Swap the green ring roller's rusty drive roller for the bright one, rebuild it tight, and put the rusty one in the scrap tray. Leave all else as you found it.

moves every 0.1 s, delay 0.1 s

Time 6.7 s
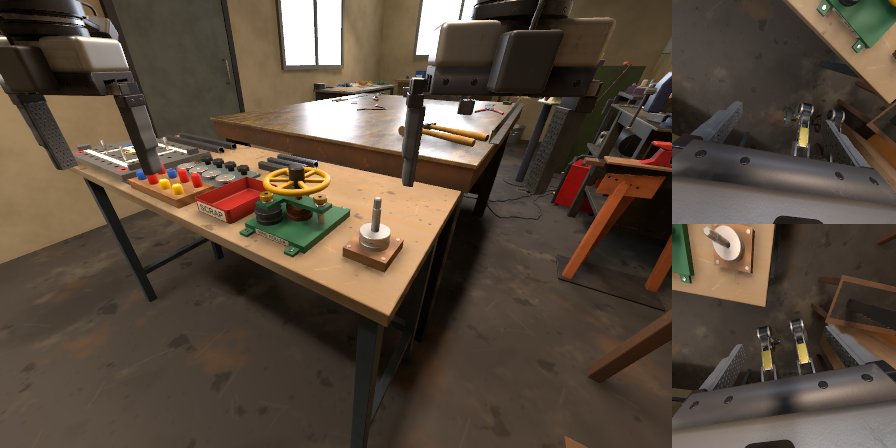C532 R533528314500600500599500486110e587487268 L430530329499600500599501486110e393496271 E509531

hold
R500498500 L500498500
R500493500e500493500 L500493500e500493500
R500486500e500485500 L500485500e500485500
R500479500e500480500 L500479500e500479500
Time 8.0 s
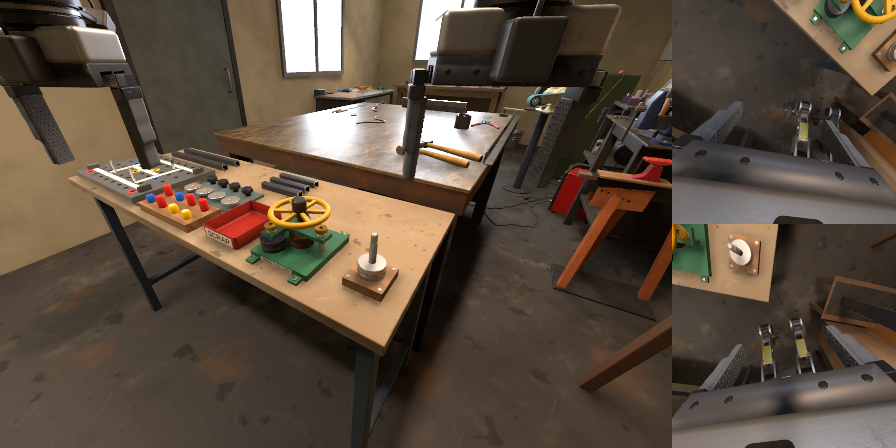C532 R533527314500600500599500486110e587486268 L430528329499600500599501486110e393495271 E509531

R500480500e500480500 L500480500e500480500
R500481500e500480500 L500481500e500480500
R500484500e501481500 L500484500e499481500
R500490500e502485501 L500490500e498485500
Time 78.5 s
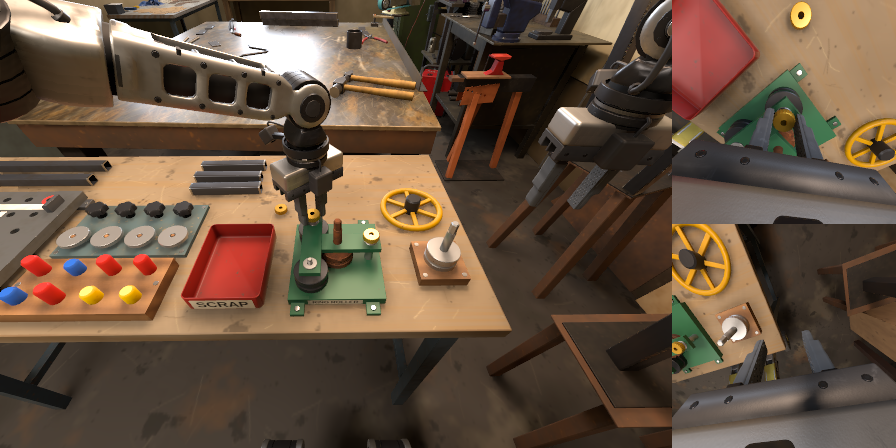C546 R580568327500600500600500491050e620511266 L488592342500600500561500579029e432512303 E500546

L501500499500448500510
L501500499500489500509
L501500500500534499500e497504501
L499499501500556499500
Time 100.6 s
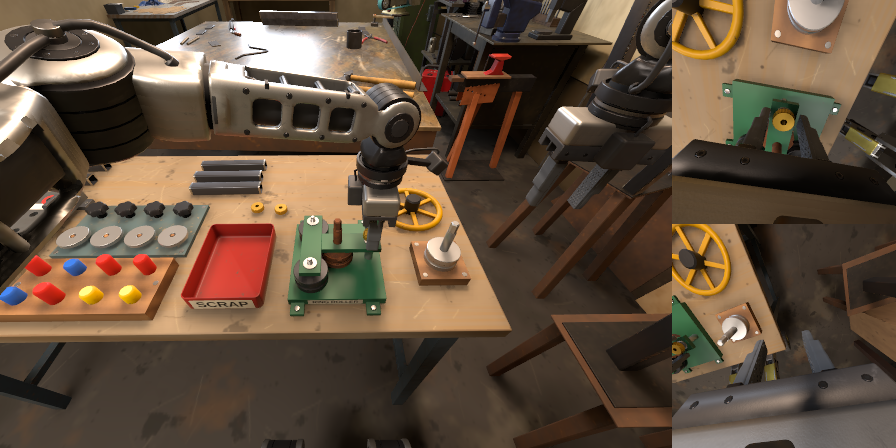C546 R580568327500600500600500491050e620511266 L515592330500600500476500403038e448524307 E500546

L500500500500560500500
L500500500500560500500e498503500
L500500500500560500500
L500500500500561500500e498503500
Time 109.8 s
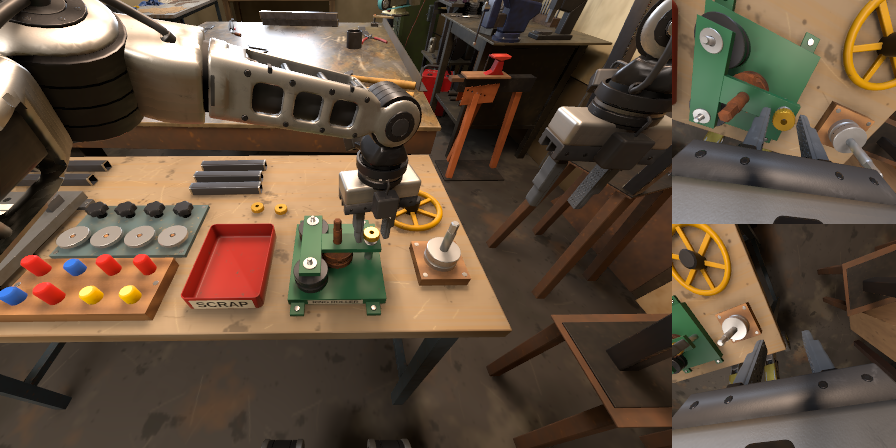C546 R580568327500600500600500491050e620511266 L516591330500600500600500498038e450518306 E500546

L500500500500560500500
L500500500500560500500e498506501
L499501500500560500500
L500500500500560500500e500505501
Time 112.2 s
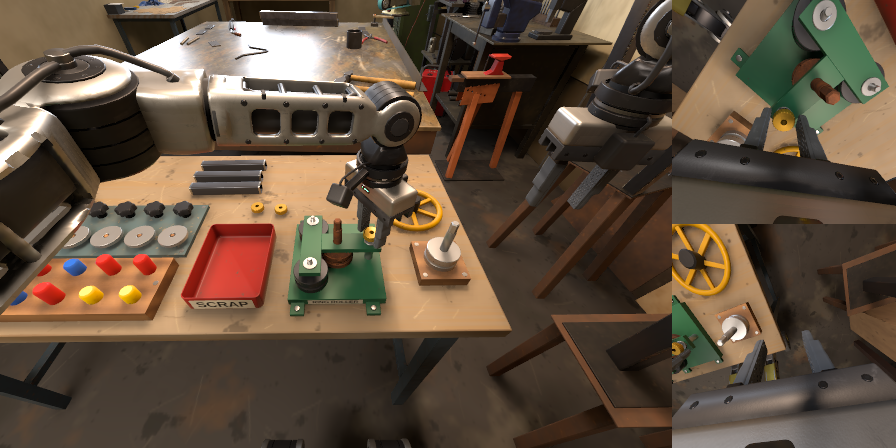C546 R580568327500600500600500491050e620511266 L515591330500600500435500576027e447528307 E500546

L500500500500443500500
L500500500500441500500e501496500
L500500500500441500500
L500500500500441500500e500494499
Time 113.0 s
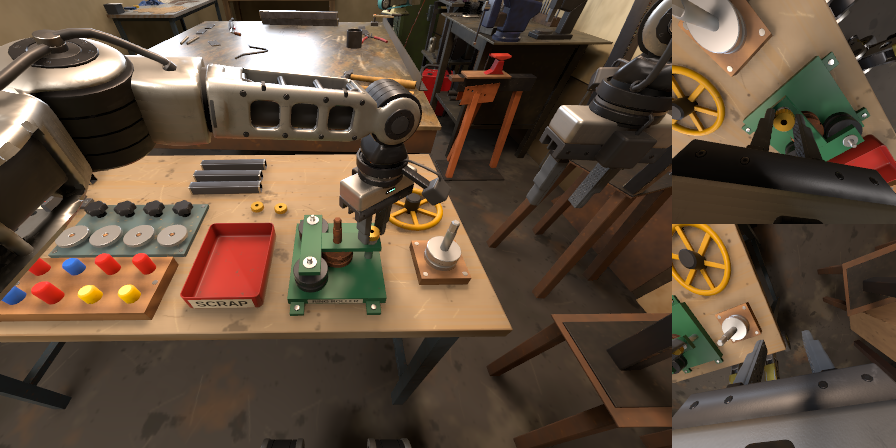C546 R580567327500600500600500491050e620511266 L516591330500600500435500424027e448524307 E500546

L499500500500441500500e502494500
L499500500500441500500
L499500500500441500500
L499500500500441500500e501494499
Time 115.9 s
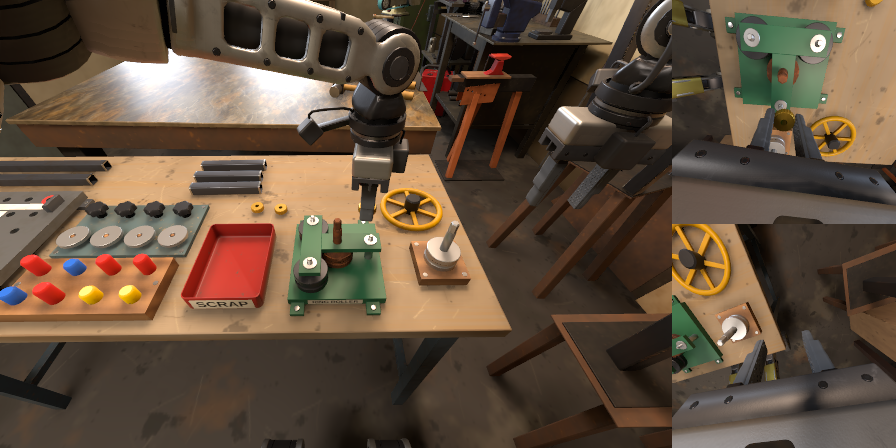C546 R580568327500600500600500491050e620511267 L509575333500600500520500598027e443504302 E500546

L450497525500520500500
L445500527499520500500e464507498
L444500528500520500500e467506496
L444500527500520501500e469508495
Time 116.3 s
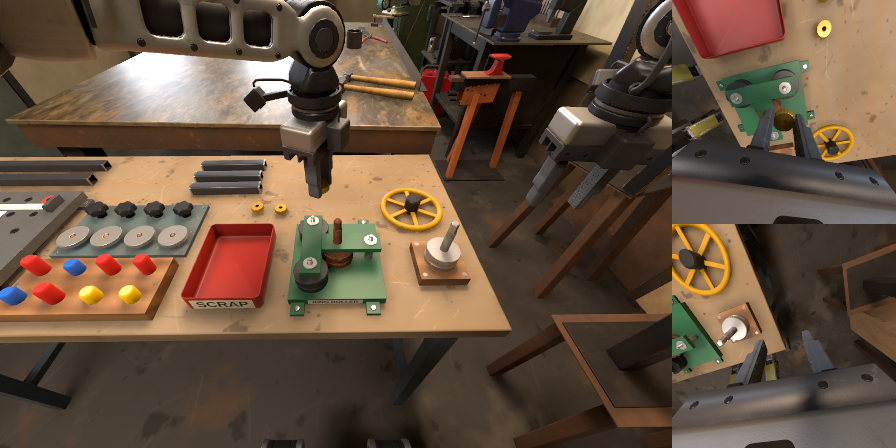C546 R580568327500600500600500491050e620511266 L487573344501600500548500588027e428507300 E500546

L444500527500520501500e473509495
L445500527500521500500e476510495
L445501528501521500500e480510496
L446501527501520500500e485510497
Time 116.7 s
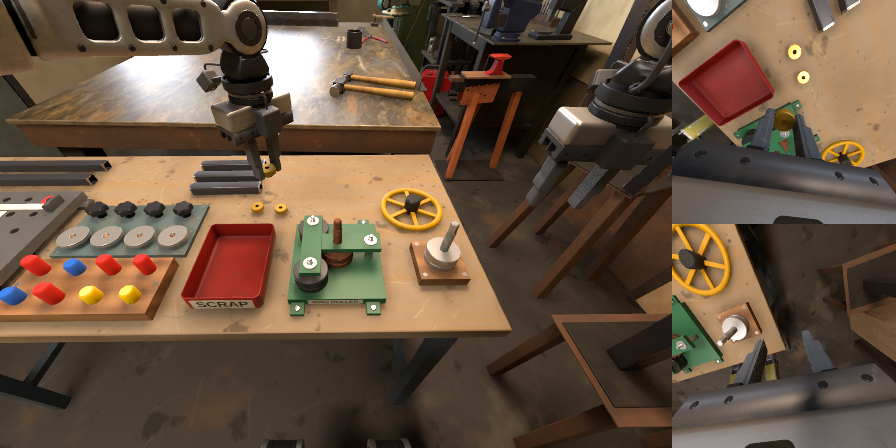C546 R580568327500600500600500491050e620511266 L463573355501600500572500570027e417511298 E500546

L449503525500520500500e490511498
L459512520500521501500
L470522515501521501500
L482535509501521500500
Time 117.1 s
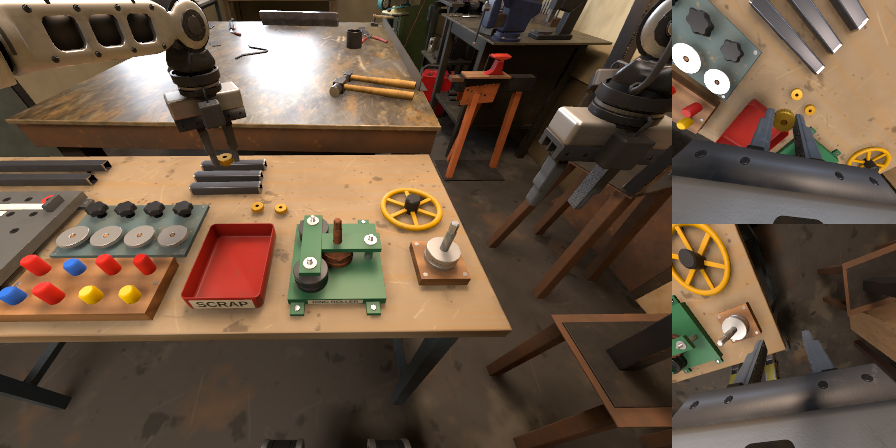C546 R580568327500600500600500491050e620511266 L443577365500600500589500545027e414517299 E500546

L491546505500520500500
L497553502500518500500
L500553501501514500500e504523504
L501542500501509500500
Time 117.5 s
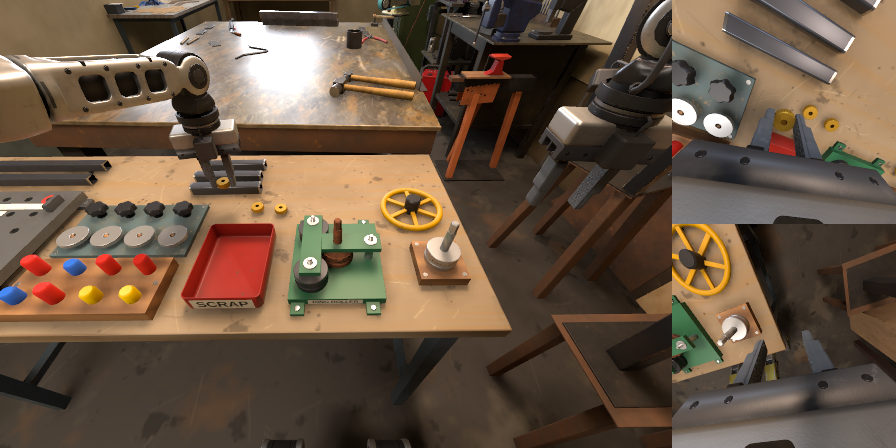C546 R580568327500600500600500491050e620511266 L439597367500600499598500519027e414529300 E500546

L501529500500505500500
L500518500
L500510499500500500513
L500503500
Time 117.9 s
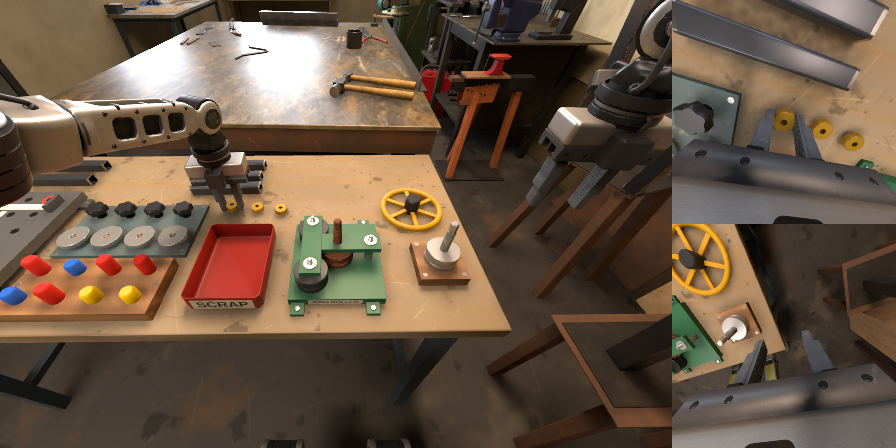C546 R580568327500600500600500491050e620511266 L439609367500600500599500512027e416534301 E500546

L500501500
hold
hold
hold
L500491500
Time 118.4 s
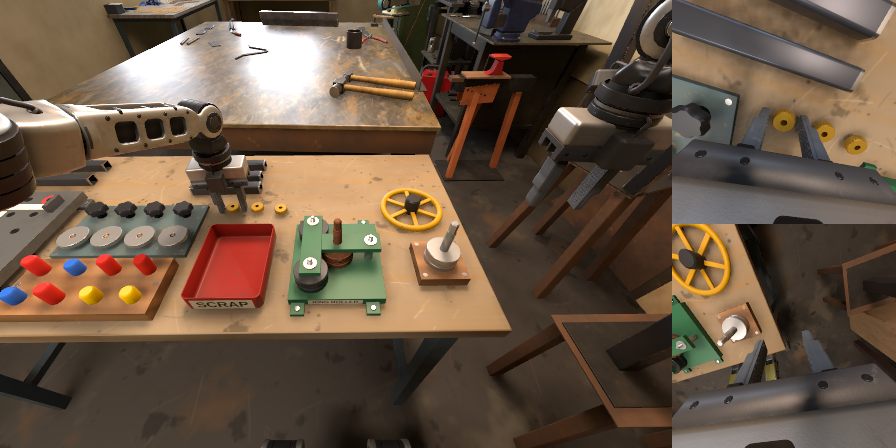C546 R580568327500600500600500491050e620511266 L439610367500600500599500512040e416534301 E500546

L500479500
L500462500500503500500
L500448500500508500512
L500440500500515500500e497471496
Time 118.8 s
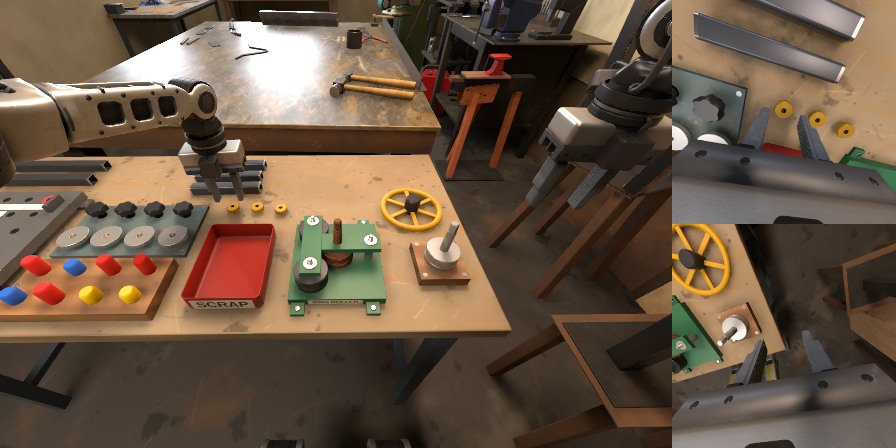C546 R580568327500600500600500491050e620511266 L439595367500600500600500507052e414527300 E500546

L501439499500521500500e500470496
L507447495500525500500e501474496
L514457491500526500500
L526472483500526500500
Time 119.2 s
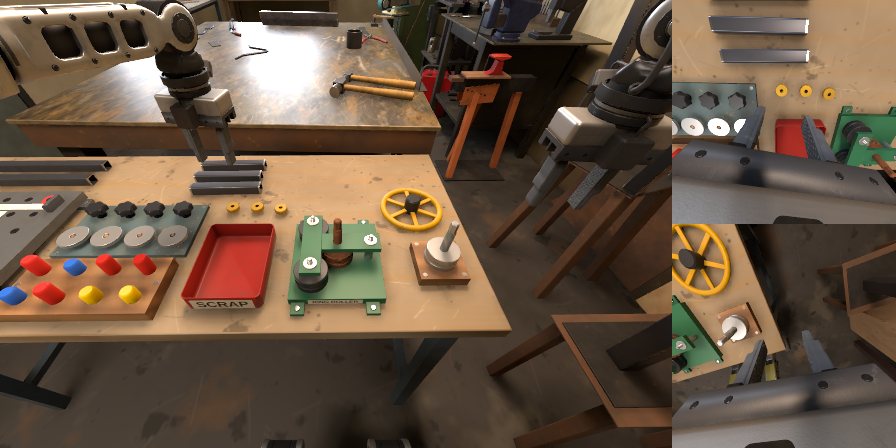C546 R580568327500600500600500491050e620511266 L442571365500600500596500472052e413515298 E500546

L537484477500526500500
L546494470500526500500
L552498467500526500500e507491501
L554500465499526500500e513493504
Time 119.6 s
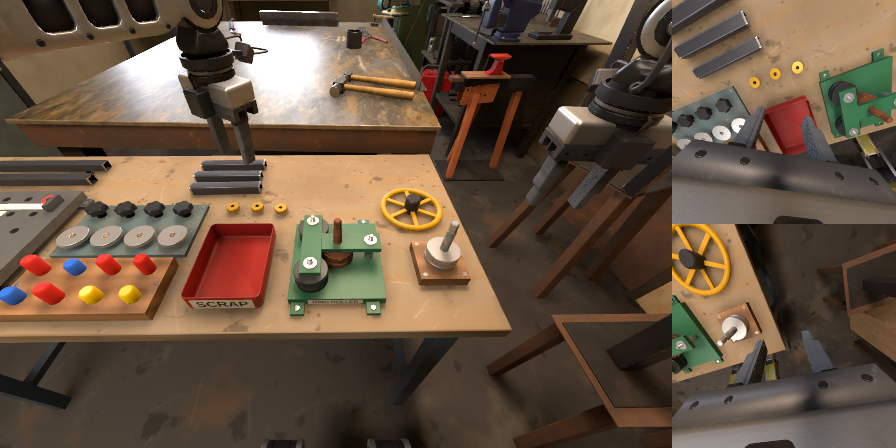C546 R580568327500600500600500491050e620511266 L461567353500600501578500437052e414511297 E500546

L555501465499526500500e517494505
L555501464500526500500e521496507
L553501465500526500500e524496507
L547506470500527500500e523500507
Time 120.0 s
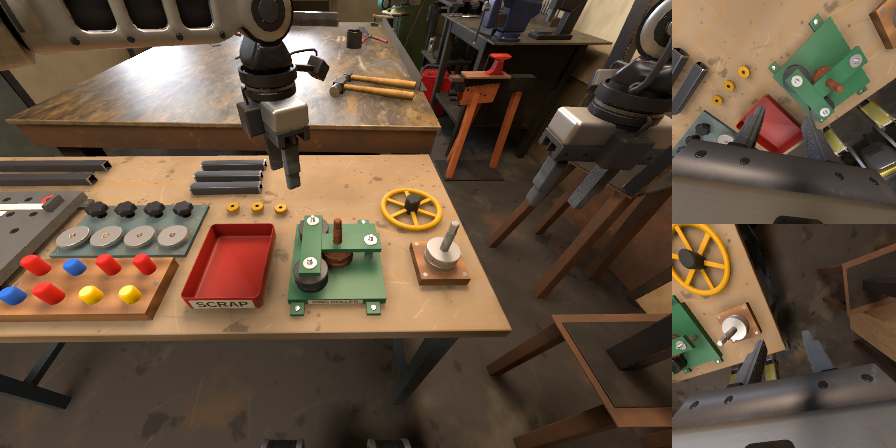C546 R580568327500600500600500491050e620511267 L484567338499600500548501412052e423509300 E500546

L538513476499526499500e522505508
L526526483499525499500
L516537490500523500500
L507545496500517500500
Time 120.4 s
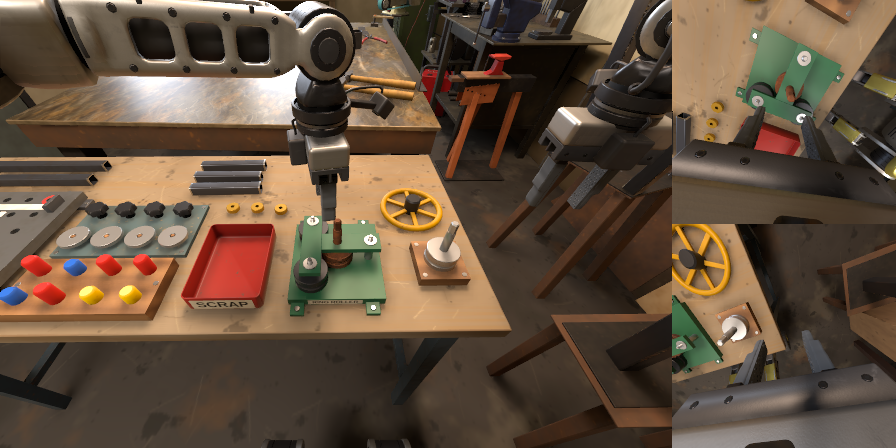C546 R580568327500600500600500491050e620511267 L497578330500600500512500401052e430514303 E500546

L502546499500510500500
L500538500e501517503
L500527500500501499500e502511502
L500517501
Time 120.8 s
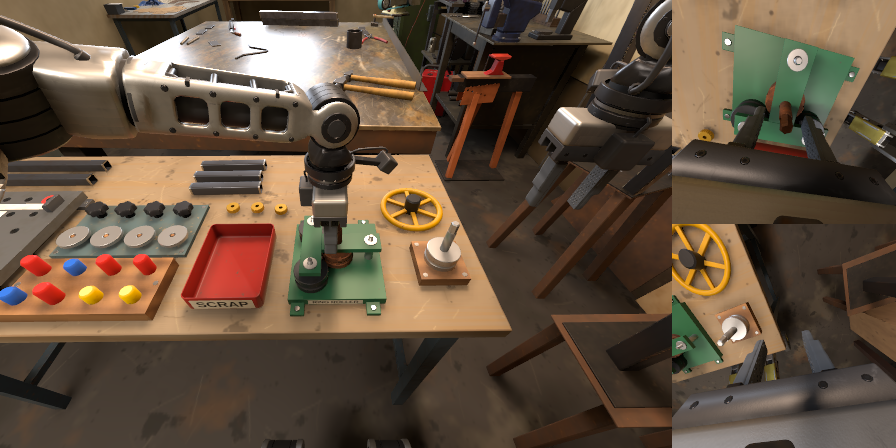C546 R580568327500600500600500491050e620511266 L498594329500600500502500400052e431522305 E500546

L499511500500500500500
L500505500
hold
hold
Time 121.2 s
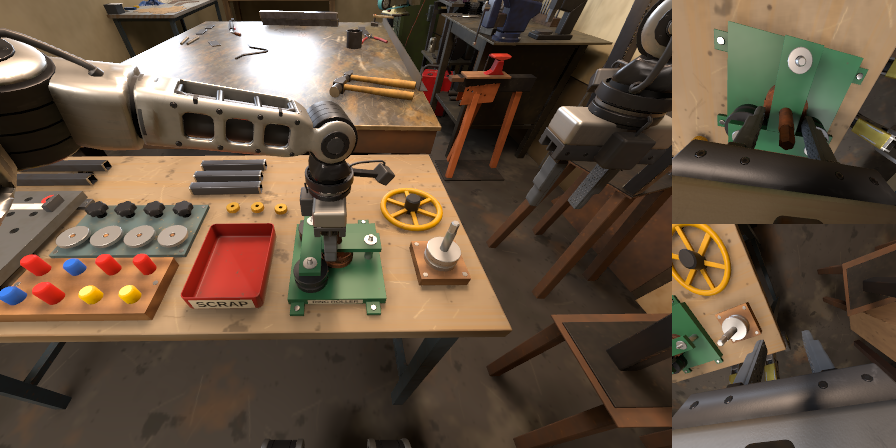C546 R580568327500600500600500491050e620511266 L498597329500600500502500400052e432524305 E500546

hold
L500500500500500500460
L500500500500500500460
L500500500500500500460
L500500500500500500490
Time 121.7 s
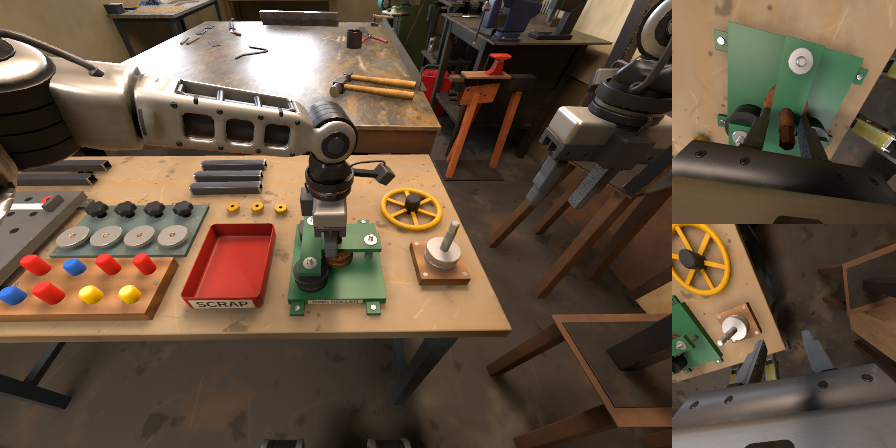C546 R580568327500600500600500491050e620511266 L498597329500600500502500400037e432524306 E500546

L500500500500500500490
L500500500500500500490
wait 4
L500495500
L500490500
L500483500
L500480500
L500477500
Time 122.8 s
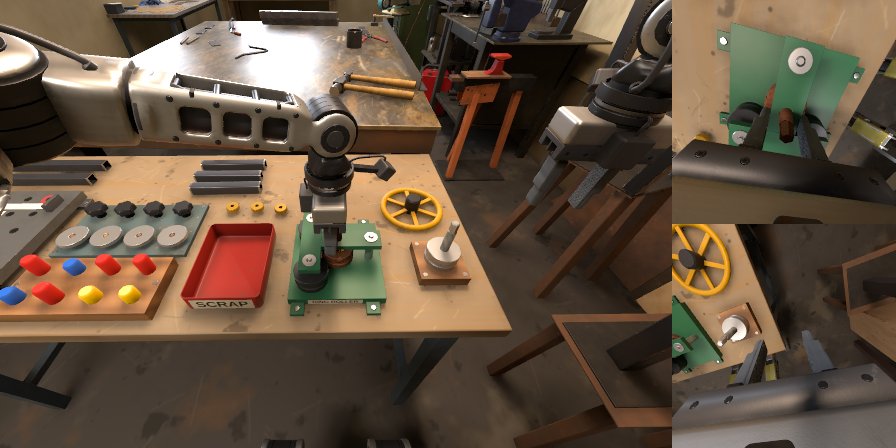C546 R580568327500600500600500491050e620511266 L497593329500600500502500400037e431521305 E500546

L500478500
L500479500
L500480500
L501479500e501489498
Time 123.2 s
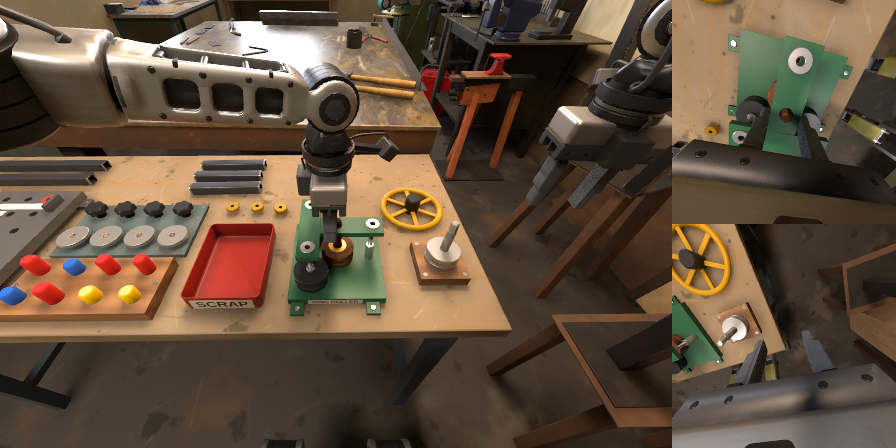C546 R580568327500600500600500491050e620511266 L497585329500600500502500400037e430518304 E500546

L500479500e500487497
L498476499e497486496
R499500500500500500494 L494472499e493487495
R491501500 L487473498e488488494
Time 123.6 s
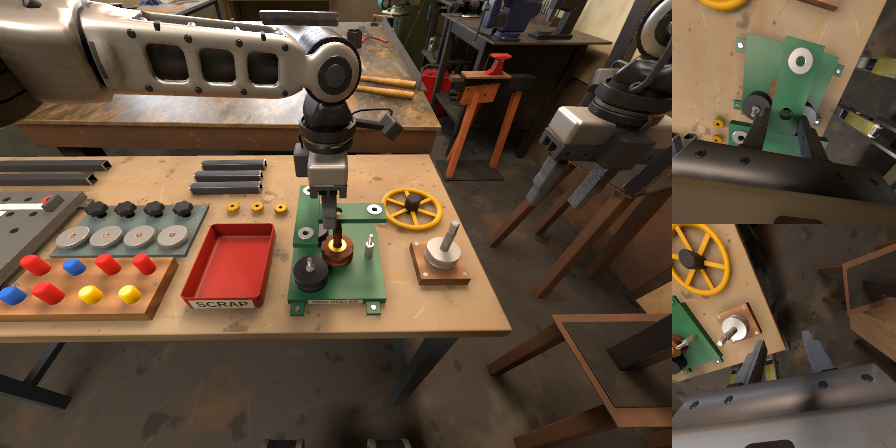C546 R580568327500600500600500491050e620511266 L497576329500600500502500400037e429512303 E500546

R481502501500499500500 L479478498e481490492
R463503502500498500500 L469485497e472494490
R448504502500498500500 L462492495e466497487
R439505503500498500500 L455496495e461500484
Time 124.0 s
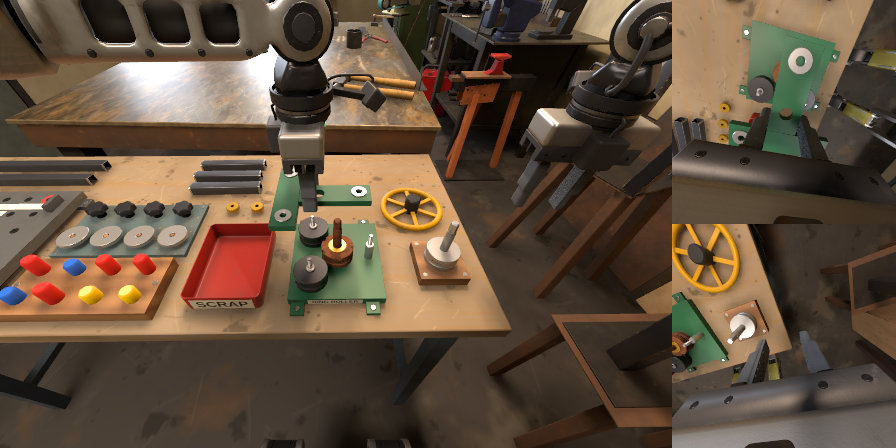C546 R569569327500600500600500493044e614508274 L486568328500600500502500400037e417510298 E500546

R437506503500498500500 L452497494e459501480
R436507503500498500500 L451498494e459503477
R435507502500498501500 L451499494e462506476
R435506503501498501500 L451498494e464507474
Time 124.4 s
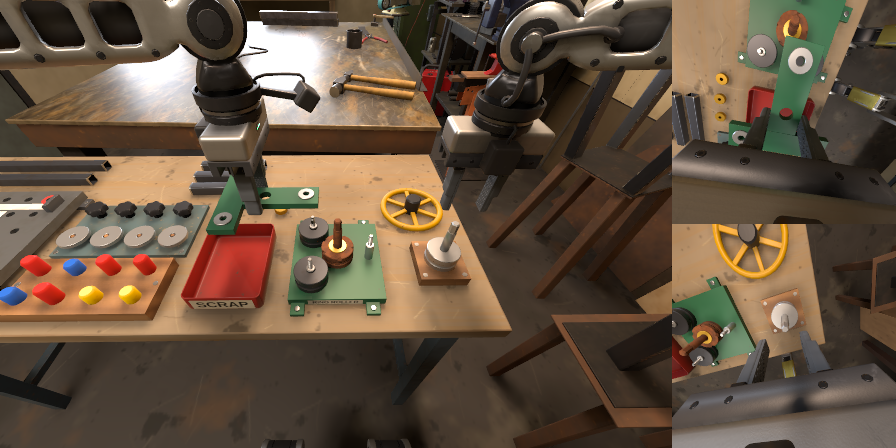C546 R541572328501600499600499496044e596503289 L466568325500600500502500400037e400512288 E500546

R436506503501497501500 L451497494e467506472
R438505503 L451498494e469507470
R442506503500498500500 L451498494e471509469
R453505502500498500500 L451498494e474510469
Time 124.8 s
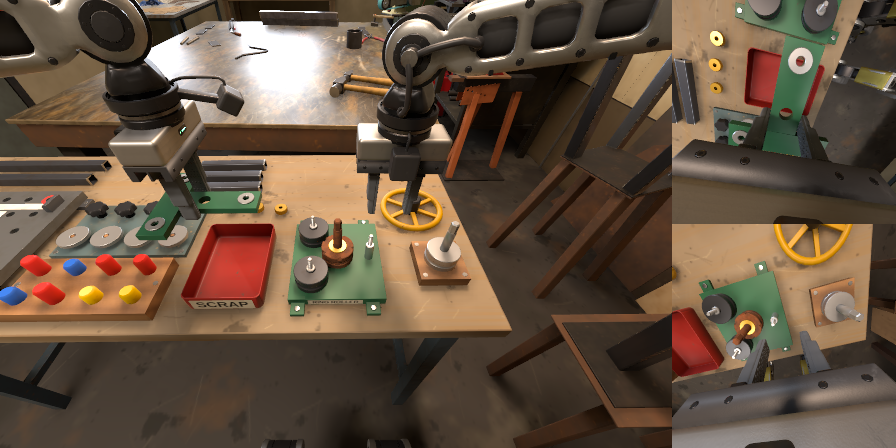C546 R514574329500600500600500499044e574502300 L444568323500600500502500400037e386515275 E500546

R467503501500498501500 L452498494e477511469
R481501501500498501500 L452498494e480510469
R490500501 L452497494e483510470
R496500500 L453497495e486509472
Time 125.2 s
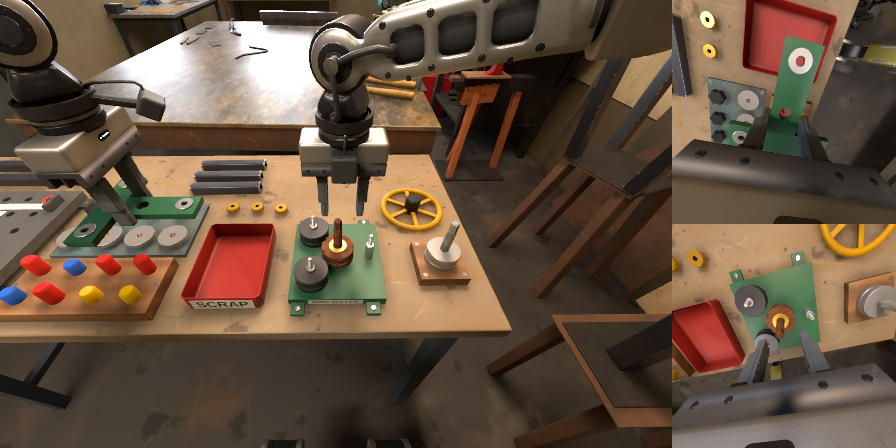C546 R501576330500600499600500502044e565504302 L423568320500600500502500400037e377520262 E500546

L457498495e489510476
L466498496e492507481
L474498497
L484497498
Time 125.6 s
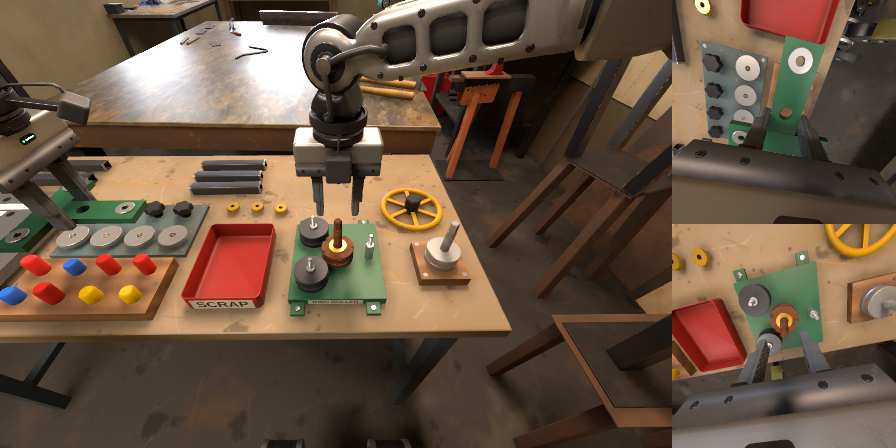C546 R500576330500600500600500502044e565504302 L406568318500600500502500400037e374524253 E500546

L490497499
hold
R500500500
hold
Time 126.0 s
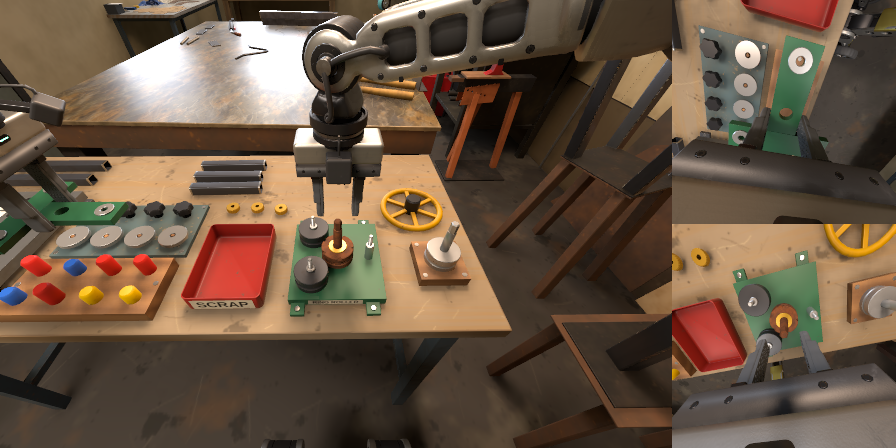C546 R500576330500600500600500502044e565504302 L402568318500600500502500400037e374524252 E500546

hold
R500508499
R500519499 L500498499
R501532499
R501539500
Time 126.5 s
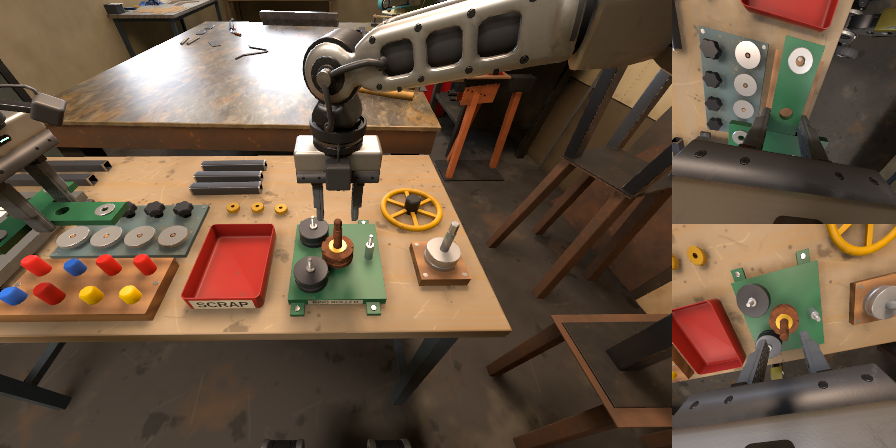C546 R500582330500600499600500502044e564508304 L402568317500600500502500400037e373524252 E500546

R500537500
R500529500
R500519500
R500510500
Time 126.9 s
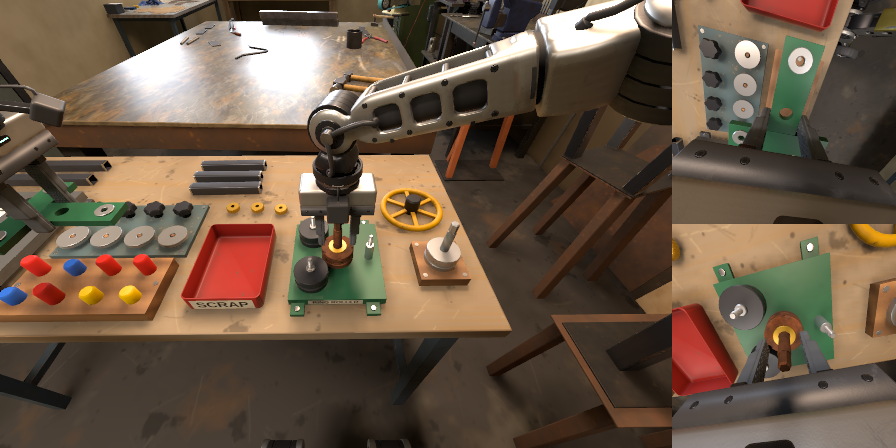C546 R500596329500600499600500502044e563515306 L402568317500600500502500400037e374524252 E500546

R500504500
hold
hold
R501501499500500500460
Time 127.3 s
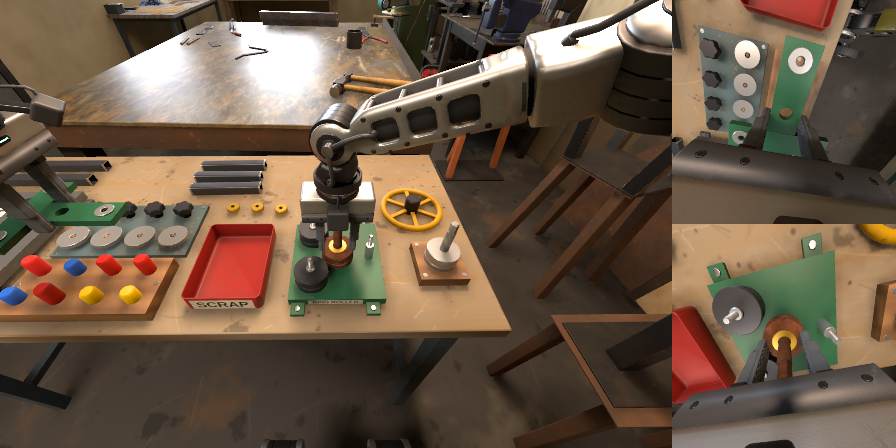C546 R500598330500600500600500502044e563515306 L402568317500600500502500400037e373524252 E500546

R501501499500500500460
R500501499500500500467
hold
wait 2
R501493500
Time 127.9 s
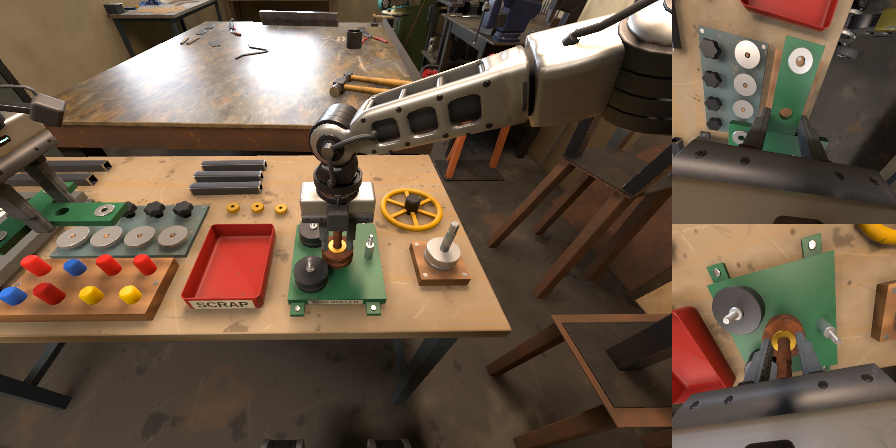C546 R500598330500600500600500502033e563515306 L402568317500600500502500400037e373524252 E500546

R501484500
R500473500
R500467499
R501465499
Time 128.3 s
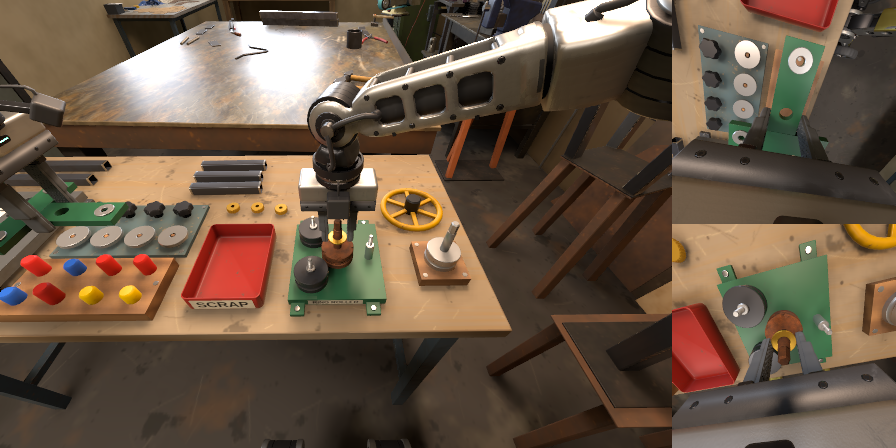C546 R500588330500600500600500502033e564510305 L402568317500600500502500400037e374524252 E500546

R502466499e504482493
R512469499e511482491
R524475499
R541485499 L501497500
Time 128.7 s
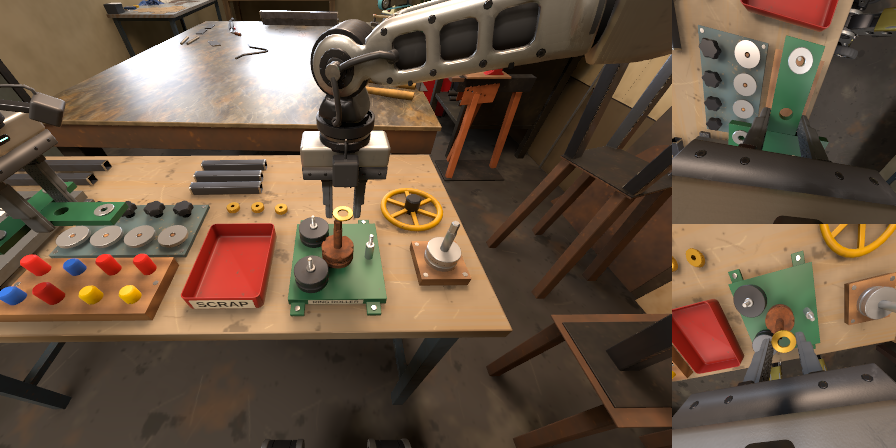C546 R505574329500600500600500502033e570503301 L402568317500600500502500400037e374524252 E500546

R553493498
R560498497e550500480
R561500497e547501477
R559501498
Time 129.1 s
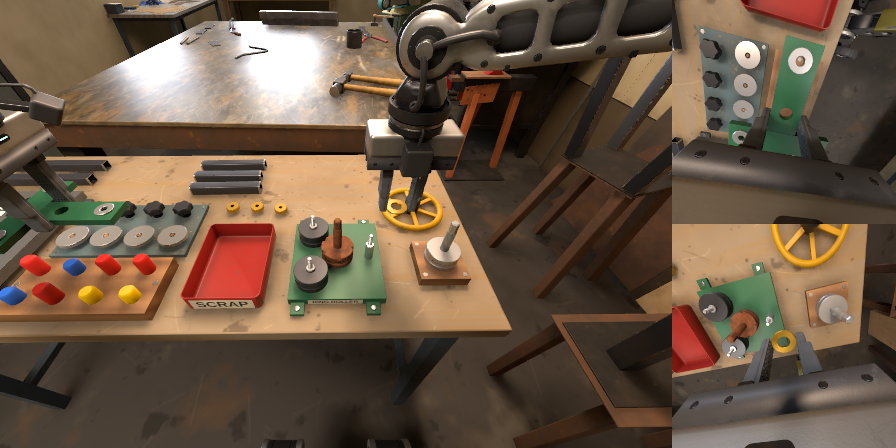C546 R530573329500600500600500502033e591503293 L402568317500600500502500400037e374524252 E500546

R554503498
R541507498
R526510499
R513510499
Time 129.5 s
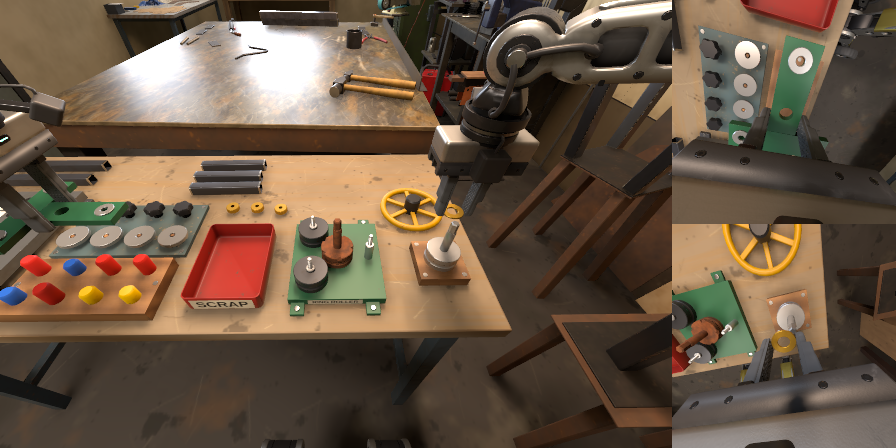C546 R548575328500600500600500502033e604507285 L402568317500600500502500400037e373524252 E500546

R505508499
hold
hold
hold
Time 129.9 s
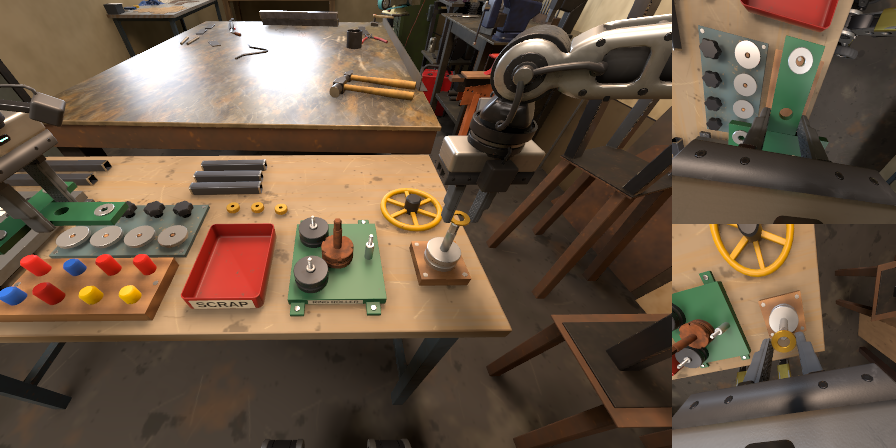C546 R549577328500600500600500502033e605508285 L402568317500600500502500400037e374524252 E500546

R500506501
R500513501
R500520501e498504504
R500523500
R500524500
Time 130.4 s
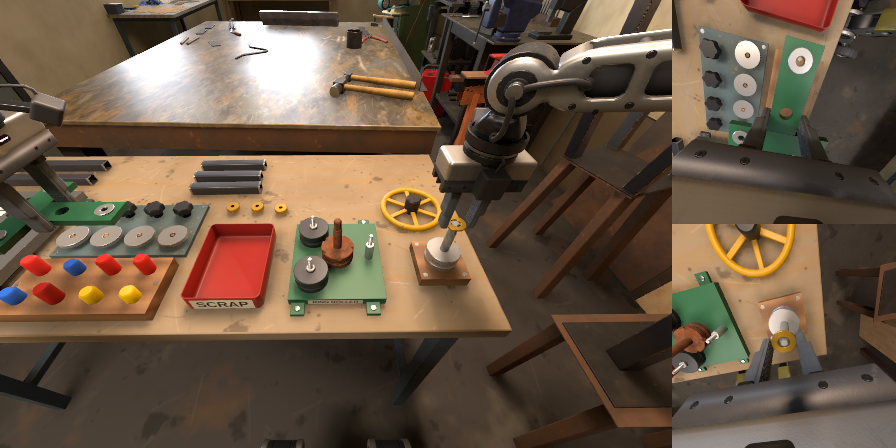C546 R549584329500600500600500502032e604510287 L402568317500600500502500400037e374524252 E500546

R501525499
R501523500
R500520500
R500514500
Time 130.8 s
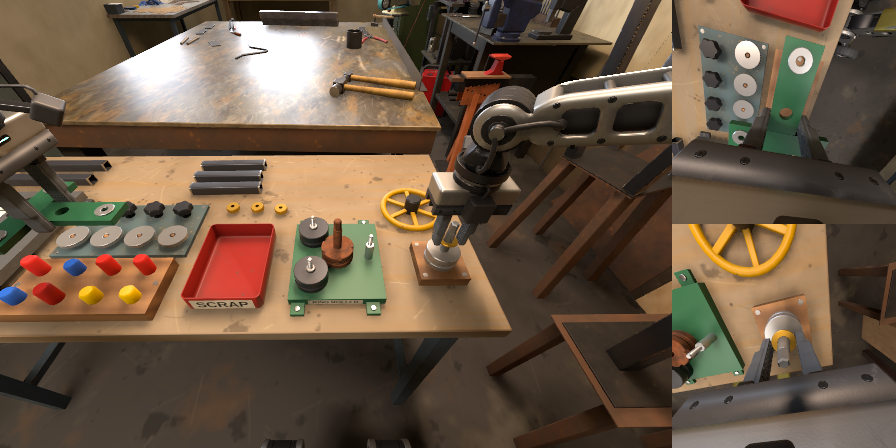C546 R549594328500600500600500502033e604515289 L402568317500600500502500400037e374524252 E500546

R500508500500500500511
R500504500
hold
hold
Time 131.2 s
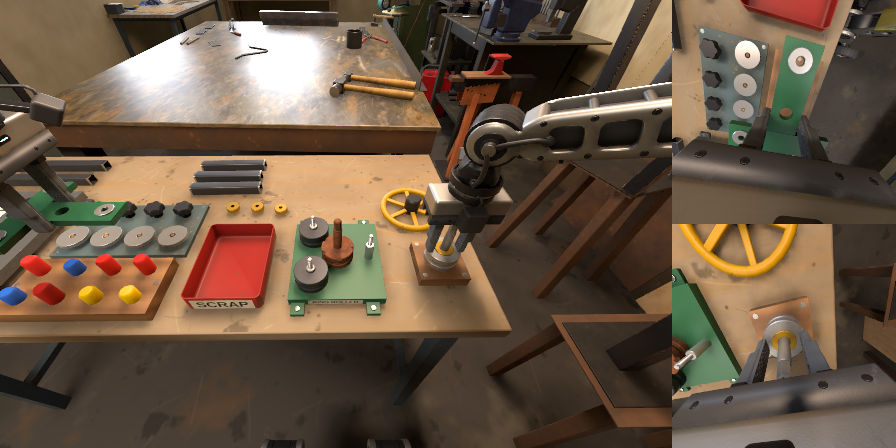C546 R549597329500600500600500502043e603516289 L402568317500600500502500400037e374524252 E500546

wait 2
R500491499
R500479499
R500462500e503482491
R500450501500500500492e502477489
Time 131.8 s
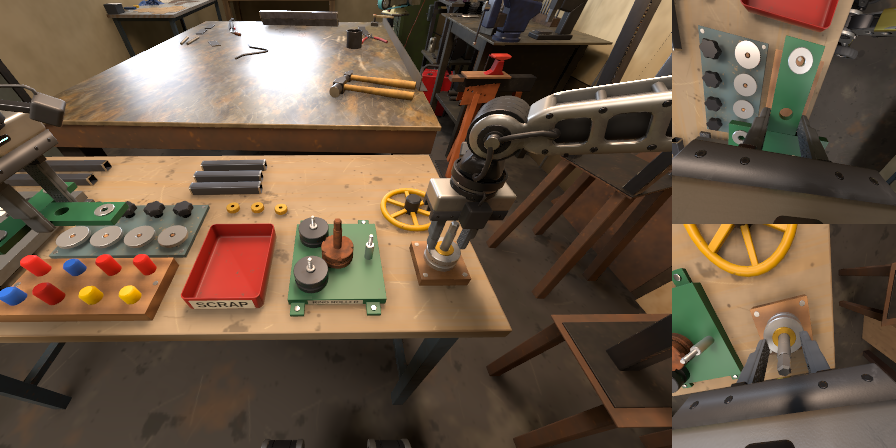C546 R549591328500600500600500502044e604512287 L402568317500600500502500400037e373524252 E500546

R495448500
R487456500
R474469501
R461481502
